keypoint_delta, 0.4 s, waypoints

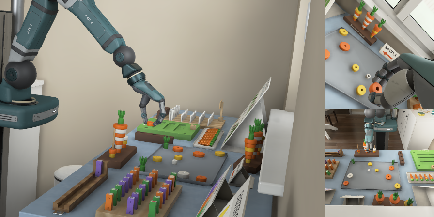R -2 379 1809, 0 100 0, 93 0 -36, 20, tips 15 29 124, 24 62 125, 6 65 125. Base. Camera 515, 2 18 98, 100 -10 0

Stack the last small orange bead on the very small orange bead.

R406437420515501499482501500t501511497i499495498m500494498
